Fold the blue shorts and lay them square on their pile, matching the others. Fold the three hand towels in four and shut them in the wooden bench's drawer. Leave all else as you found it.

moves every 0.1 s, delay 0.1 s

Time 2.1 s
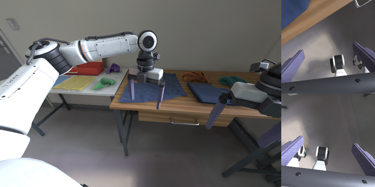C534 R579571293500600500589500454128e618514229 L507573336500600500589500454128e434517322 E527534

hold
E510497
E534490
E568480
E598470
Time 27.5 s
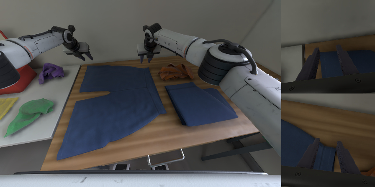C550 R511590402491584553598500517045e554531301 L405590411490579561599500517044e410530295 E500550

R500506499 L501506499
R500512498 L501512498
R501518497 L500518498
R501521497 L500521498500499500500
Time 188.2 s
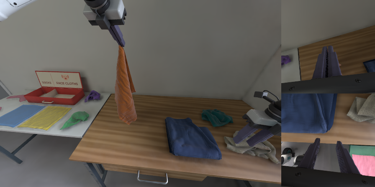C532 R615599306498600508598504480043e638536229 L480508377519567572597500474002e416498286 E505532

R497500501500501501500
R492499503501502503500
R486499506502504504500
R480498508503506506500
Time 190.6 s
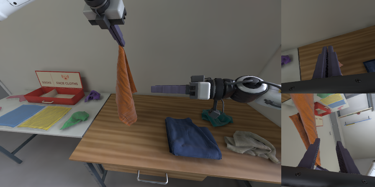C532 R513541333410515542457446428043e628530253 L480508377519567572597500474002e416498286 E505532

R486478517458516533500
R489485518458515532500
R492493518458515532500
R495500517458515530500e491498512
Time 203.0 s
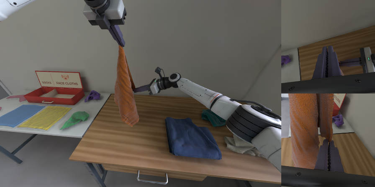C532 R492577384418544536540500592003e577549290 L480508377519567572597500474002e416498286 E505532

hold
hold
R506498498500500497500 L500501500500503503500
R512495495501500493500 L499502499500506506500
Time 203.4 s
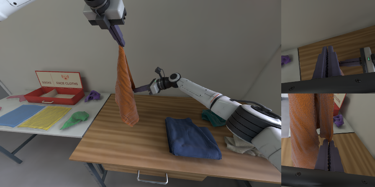C532 R493577383418545536540499592003e578548290 L480508377520567571596502472002e416498286 E505532

R517491493502500490500e519479496 L499503498500508508500
R521489491503500488500e521474496 L498504497500510510500
R523489490503500487500e520472494 L497505497500511512500
R524490490502501487500 L497505497500511512500e502498498
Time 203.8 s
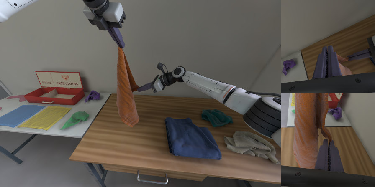C532 R501573380427557539540488591003e587538288 L479510376520570569590515459002e416498286 E505532

R524489491502501487500 L498504498500511512500
R524488491503500487500 L498503497500511511500
R523488491503500487500 L498505497500511511500
R523487491502501487500 L497505498500511512500
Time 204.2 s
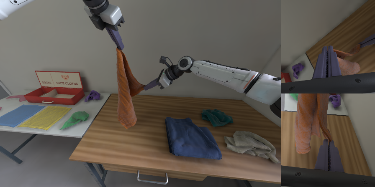C532 R512568376440568542537477590003e593527284 L478512375519573565578530445002e417498286 E505532

R522486491502501486500 L498505498500512512500
R521484492503500486500 L498505497500512511500
R519482492503500487500 L498505497500511511500
R518480492502501487500 L498505497500511512500
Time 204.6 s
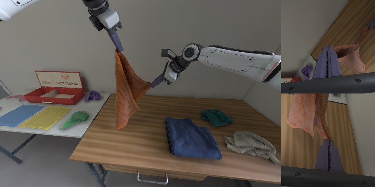C532 R522560372457578546532465588003e596517281 L477514374516577562558543431002e418498286 E505532

R517477493502501487500e496474492 L499505497500511512500
R516475494503500487500e494474492 L499505497500511512500
R515473494503500487500 L498506497500511511500
R515472493503501487500 L498506497500511511500
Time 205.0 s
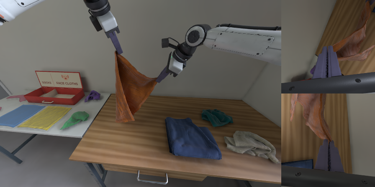C532 R528550369471582549526457587003e593507277 L477516372513579560540551424002e419498287 E505532

R515469494503501487500 L498506497500511511500
R514469494503501487500 L499506497500512512500
R514469494503501487500 L499506497500511512500
R513468495503501487500e486479492 L498506497500511511500e501497498
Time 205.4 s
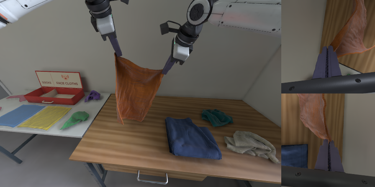C532 R535536366488584553518449584003e589498274 L476519371510581558517556419002e420498287 E505532

R514468495503500487500e485479491 L498505497500511511500
R513469494502500487500e486482492 L498504497500511511500
R511476495502501490500e489487494 L499504498500509509500
R508484497502501493500 L499503499500506506500
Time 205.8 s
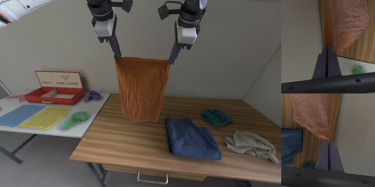C532 R540524364503583556510444582003e584490271 L476521370506582557496557418002e420497287 E505532

R505492499501500496500
hold
hold
hold
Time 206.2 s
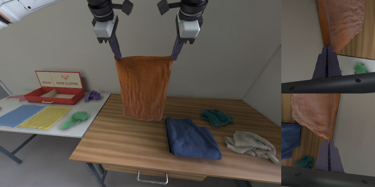C532 R541522364506582557508443582003e583489270 L476521370505582557493557418002e420497287 E505532

hold
hold
hold
hold
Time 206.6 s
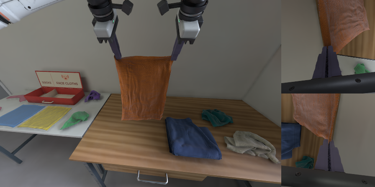C532 R541522364506582557508443582003e583489270 L476521370505582557493557418002e420497287 E505532

hold
hold
hold
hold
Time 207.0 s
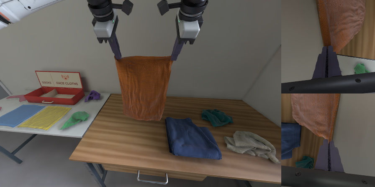C532 R541522364506582557508443582003e583489270 L476521370505582557493557418002e420497287 E505532

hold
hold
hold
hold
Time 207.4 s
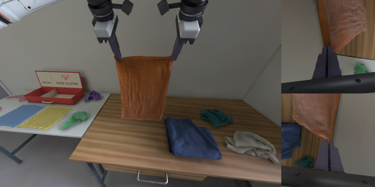C532 R541522364506582557508443582003e583489270 L476521370505582557493557418002e420497287 E505532

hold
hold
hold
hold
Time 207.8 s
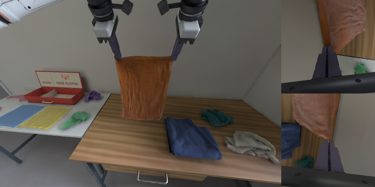C532 R541522364506582557508443582003e583489270 L475521370505582557493557418002e420497287 E505532

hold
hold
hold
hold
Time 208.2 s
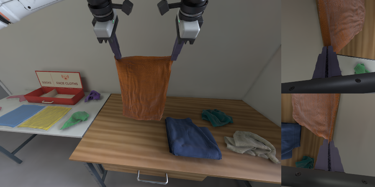C532 R541522364506582557508443582003e583489270 L475521370505582557493557418002e420497287 E505532

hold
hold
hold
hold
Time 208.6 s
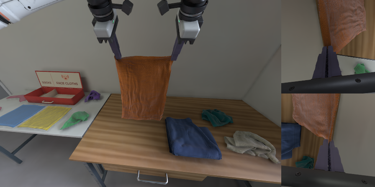C532 R541522364506582557508443582003e583489270 L476521370505582557493557418002e420497287 E505532

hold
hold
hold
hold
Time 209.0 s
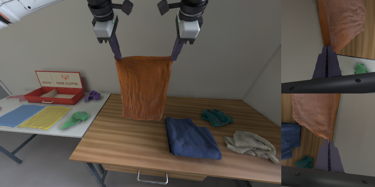C532 R541522364506582557508443582003e583489270 L476521370505582557493557418002e420497287 E505532

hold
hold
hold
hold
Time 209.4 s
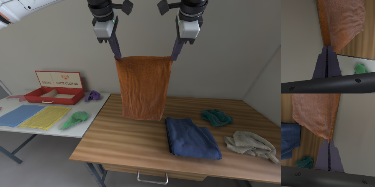C532 R541522364506582557508443582003e583489270 L476521370505582557493557418002e420497287 E505532

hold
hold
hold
R500501493499500500500 L499502493499500501500
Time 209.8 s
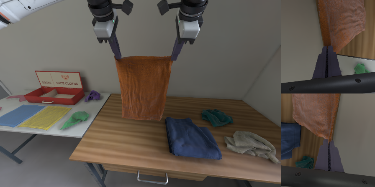C532 R541522364506582557508443582003e583489270 L476521370505582557493557418002e420497287 E505532

R499503485497500500500 L498505485497500501500
R499503477494500500500 L498506478495501501500
R498504473493500500500 L497508473493500501500
R498505471492500501500e507495492 L497509470492500501500
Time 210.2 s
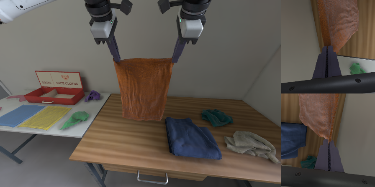C532 R540523355505586551508449585003e586489268 L475524361505586551492552415002e417497286 E505532

R498506470492500501500 L497509470492500501500
R498506470492500500500 L497508470492500501500
R498506470492500500500 L497509470492500501500
R498506470492500501500 L497509470491500501500e494498495
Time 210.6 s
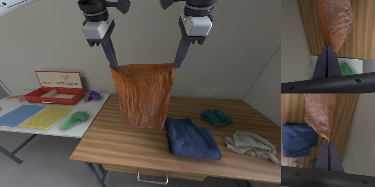C532 R539526342504591541509458591003e589487265 L474528348504591542492542410002e413498284 E505532

R498506470492500501500 L497509470491500501500e494497495
R498506470492500501500 L497509470492500502500
R498506470492500500500 L497510470492500502500
R498507471492500500500e504498494 L497510470492500501500
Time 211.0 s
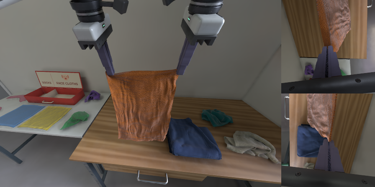C532 R538529329503595531509469595003e592487263 L473532335502595531491531405002e410497282 E505532

R498508471491500501500e504498494 L497510471491500501500
R497509470491500501500 L497510471491500501500
R498511470491500500500 L497511471491500501500
R498512471491500500500 L497512471491500501500e493499495
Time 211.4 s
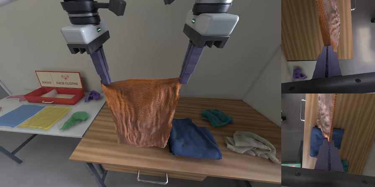C532 R537532316502598520509480598003e595487261 L471536323502598520491520402002e407499282 E505532

R497512473491500501500 L497512472492500501500e494493491
R498509478493500501500 L498509477493500501500e495495493
R499506484495500500500 L499506484495500501500e497499497
R500503492497500500500 L499504493
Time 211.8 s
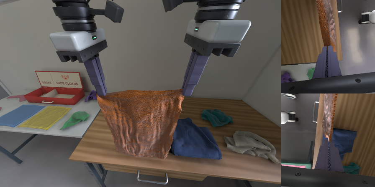C532 R536536307501600510509490599003e597488261 L470540313501599510490510401002e404497279 E505532

R500501498 L499501498499500500500
L500500500499500500500
L500500500
hold
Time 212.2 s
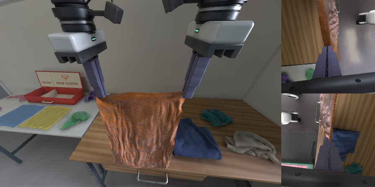C532 R536537306501600509509491599003e597488260 L470540312501600509490509401002e404497279 E505532

hold
hold
hold
hold
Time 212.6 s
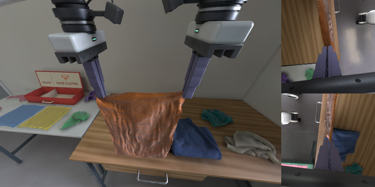C532 R536537306501600509509491599003e597488260 L470540312501600509490509401002e404497279 E505532

hold
hold
hold
hold
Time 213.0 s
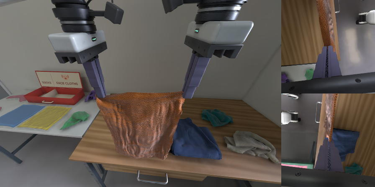C532 R536537306501600509509491599003e597488260 L470540312501600509490509401002e404497279 E505532

hold
R500504500 L500505500
R500510499 L500510499
R500515499 L499515499499500500500
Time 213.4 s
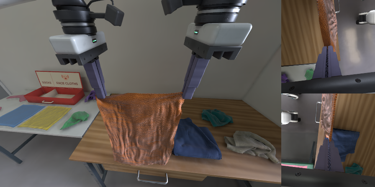C532 R536539306501600509509491599003e597488261 L471542312500600509490509401002e404498279 E505532

R501517500 L499517500
R501516506 L500516506
R501513512500500500500e500503504 L501513512501500500500
R502510516501500500500 L502510516
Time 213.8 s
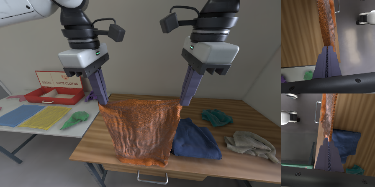C532 R536546308501600509509491599003e598491263 L471549314501600509490509401002e403501281 E505532

R502508517 L501509517
R502510517501500500500 L501510517501500500500
R502512517502500500500 L501512517502500500500e502503503
R501512515502500500500 L501513516502500500500
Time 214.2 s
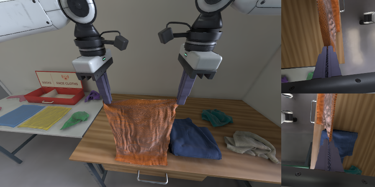C532 R537550316501599511509489599003e598493265 L471554322501599511491511401002e404503283 E505532

R502513514502500500500 L501512514502500500500
R502513515502500500500 L501513514502500500500
R502514514 L501514514502500500500
R501514514502500499500 L501514514
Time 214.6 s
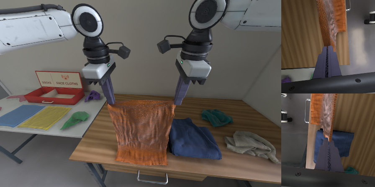C532 R538556322501599513509487599003e597496268 L472560328501599514491514401002e405506285 E505532

R501514514e497503504 L501514514502500500500
R502514514502500500500 L501515514
R502514513502500500500 L501514513502500500500
R502514513502500500500 L501514513
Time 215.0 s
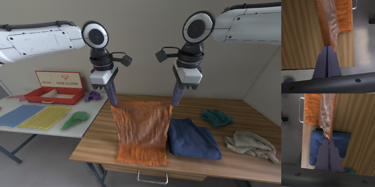C532 R538562328501599516509484598003e596498271 L473566334502599516491516402002e406509287 E505532

R501514514 L501514514502500500500
R501514514502500500500 L501515514502500500500
R502515513 L501515514502500500500e503504503
R502514513502500500500 L501514513502500500500e503503503
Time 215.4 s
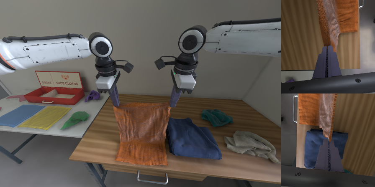C532 R539569334501598518509482598003e596502273 L473572340502598518491518402002e408512289 E505532

R501514514502500500500 L501513513
R501514514502500500500 L501514514502500500500
R502514514502500499500 L501514514502500500500
R502513514 L501514514502500500500
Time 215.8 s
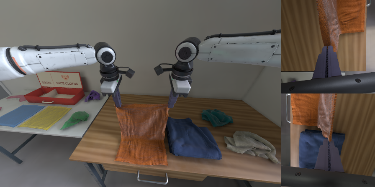C532 R539575340502598521509479597003e594505276 L474579346502598521491521403002e409514291 E505532

R501513514502500500500e496504504 L501514514502500500500
R501514514503500500500 L501514514502500500500
R502514514 L501514514502500500500
R502514514502501500500 L501514515502500500500
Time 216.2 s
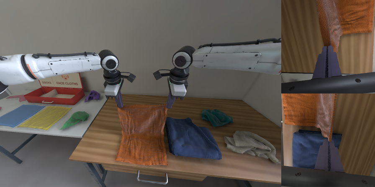C532 R540581346502597523509476597003e592508279 L474585352502597523491523403002e411518294 E505532

R502514514502501500500 L501514515502500500500
R502513514502500500500 L501513514502500500500
R501513514502500500500 L501513514502500500500
R501513514502500499500 L500514514502500500500
